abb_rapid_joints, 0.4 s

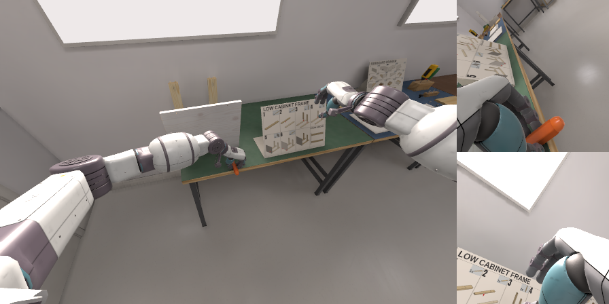R joints 63 70 -54 118 25 -50 62, 739 -357 1182, 52 0 -85, 85 0 52, 41, tips 21 27 153, 33 88 154, 9 89 154. L joints 68 31 -82 85 68 -41 -23, 710 -13 826, 17 5 -98, -30 95 0, 18, tips 22 -37 153, 33 -75 154, 9 -76 154. Torso joints 555. Base. Head 2 46. Camera 128 3 1536, 69 3 -72, 4 -100 0
T_ROB_R: MoveAbsJ [62.7,70.4,-53.6,117.6,24.6,-50.0,61.6], vmax, fine, tool0;
T_ROB_R: g_MoveTo 40.7;
T_ROB_R: Set_thumb [21.4,27.3,153.0];
T_ROB_R: Set_index [33.3,88.3,154.5];
T_ROB_R: Set_middle [9.0,88.6,154.2];
T_ROB_L: MoveAbsJ [68.5,30.9,-82.2,85.3,67.7,-40.9,-23.0], vmax, fine, tool0;
T_ROB_L: g_MoveTo 17.8;
T_ROB_L: Set_thumb [21.6,-37.1,152.7];
T_ROB_L: Set_index [33.2,-74.7,154.5];
T_ROB_L: Set_middle [8.7,-76.0,153.7];
Set_torso [554.7];
Set_base [0.0,0.0,0.0];
Set_head [2.1,45.9];

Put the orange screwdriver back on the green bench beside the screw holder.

T_ROB_R: g_MoveTo 40.6;
T_ROB_R: Set_thumb [20.7,27.4,153.0];
T_ROB_R: Set_index [33.6,88.5,154.4];
T_ROB_R: Set_middle [9.2,88.5,154.4];
T_ROB_L: MoveAbsJ [68.0,32.0,-79.6,91.3,54.6,-45.8,-3.1], vmax, fine, tool0;
T_ROB_L: g_MoveTo 2.8;
T_ROB_L: Set_thumb [23.6,-56.5,147.0];
T_ROB_L: Set_index [32.0,-65.2,151.3];
T_ROB_L: Set_middle [8.4,-67.4,150.3];
